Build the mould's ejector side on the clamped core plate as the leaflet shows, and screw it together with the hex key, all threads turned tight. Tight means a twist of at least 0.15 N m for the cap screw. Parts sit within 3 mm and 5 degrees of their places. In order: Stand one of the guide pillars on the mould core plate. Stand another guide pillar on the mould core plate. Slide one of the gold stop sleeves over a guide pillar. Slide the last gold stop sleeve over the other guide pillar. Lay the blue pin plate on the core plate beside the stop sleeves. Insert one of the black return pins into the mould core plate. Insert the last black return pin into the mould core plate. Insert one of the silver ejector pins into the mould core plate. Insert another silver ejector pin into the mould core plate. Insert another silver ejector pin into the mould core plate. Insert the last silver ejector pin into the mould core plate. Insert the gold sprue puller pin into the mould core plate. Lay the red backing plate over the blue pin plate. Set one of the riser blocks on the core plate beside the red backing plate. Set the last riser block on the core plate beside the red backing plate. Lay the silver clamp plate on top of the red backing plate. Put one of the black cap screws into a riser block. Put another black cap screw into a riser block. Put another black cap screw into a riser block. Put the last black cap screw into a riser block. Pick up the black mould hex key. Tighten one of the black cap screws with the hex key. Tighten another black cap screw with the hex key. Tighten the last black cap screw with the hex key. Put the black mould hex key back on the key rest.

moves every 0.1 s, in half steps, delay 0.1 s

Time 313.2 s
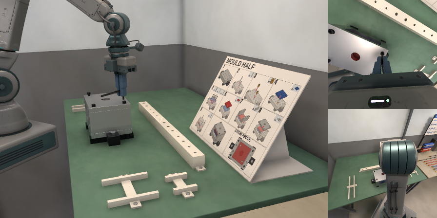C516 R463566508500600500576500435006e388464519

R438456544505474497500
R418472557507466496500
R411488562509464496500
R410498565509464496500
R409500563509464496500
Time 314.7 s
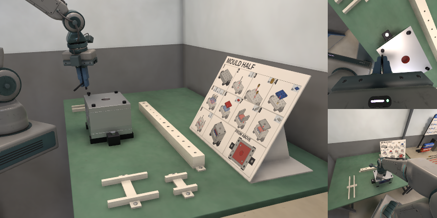C516 R426564534504599513598499481005e356460494

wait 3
R504508509
R506518517
R505520515
R504514507500502500500
R500508502
R500508500
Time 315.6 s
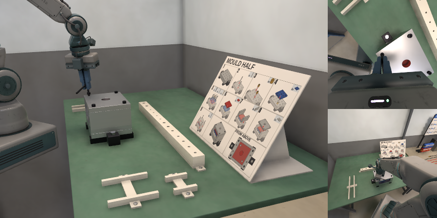C516 R427567536504599513598499481005e359459498

R500508498495500503500
R500508500487500505500
R500510502481500506500
R501512504479500507500
hold
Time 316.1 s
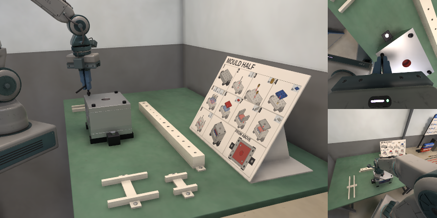C516 R427568537502600506598500480005e362459501

hold
R500504500500500500500
hold
hold
R500504500500500500510
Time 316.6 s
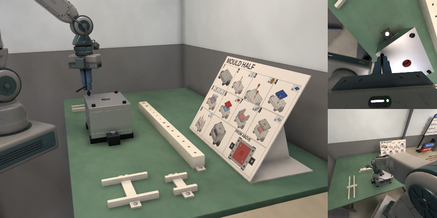C516 R427568537499600500598501480005e364459504

R500504500500500500509
R500504500
hold
hold
R501498506
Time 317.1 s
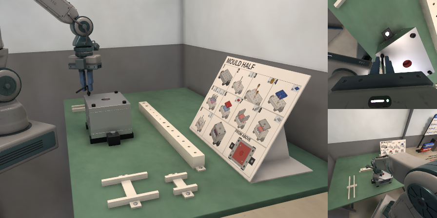C516 R427569537499600500598501480014e364459505

R503498514
R504500526
R507500533
R513500532
R519500522
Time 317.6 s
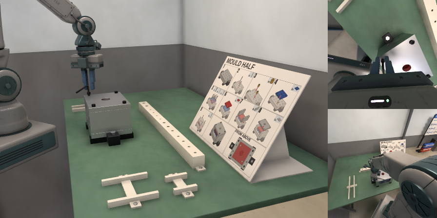C516 R429569542499600500598500480014e366459507

R529500500
R534500478500498500486
R526502458500488500500
R507502447500476500500
R482500445502468498500
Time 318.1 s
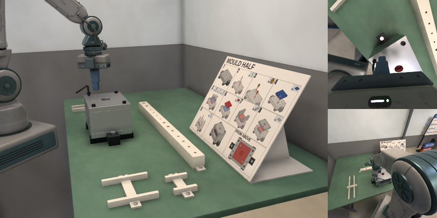C516 R435569538499600500599501486000e370459511

R459498454502464498500
R443500476500464500500
R437500503498464500500
R448502532498464500500
R464500551500462500500
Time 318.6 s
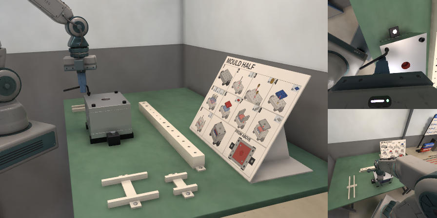C516 R423569532500600500598500517000e361459500

R493500563500464502500
R518502562500464502500
R544502544500464500500
R560502520500464500500
R561500489500464500500
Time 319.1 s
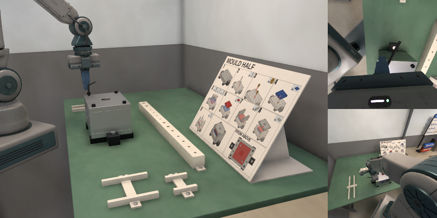C516 R426569545500600500587500548000e365459506

R553500464500464500500
R529500445502464500500
R505500438502464500500
R473500444500464498500
R452500459500464498500
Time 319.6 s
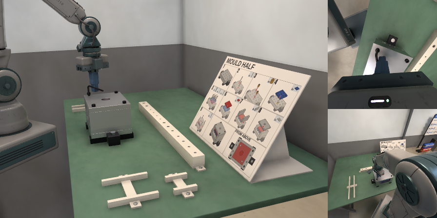C516 R434569534499600501568500574000e369459509

R440500487500464500500
R439500513498464500500
R454500541498464500500
R474500557500464500500
R503500563500464502500
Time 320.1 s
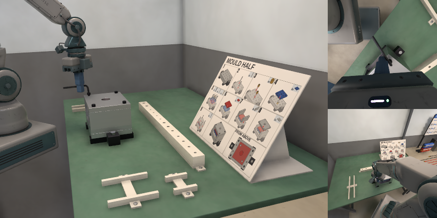C516 R421569535500600500543500590000e360459499

R529502557500464500500
R553502536500464500500
R563500509500464500500
R558500477500464500500
R545500455500464500500
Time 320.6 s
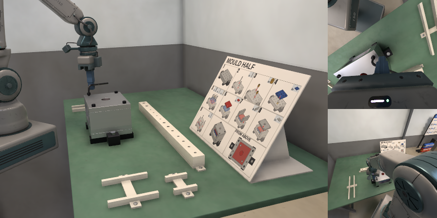C516 R431570545500600500509500600000e368459510

R518500441502464500500
R493500438500464500500
R464500448500464498500
R444500469500462498500
R436500498500462500500
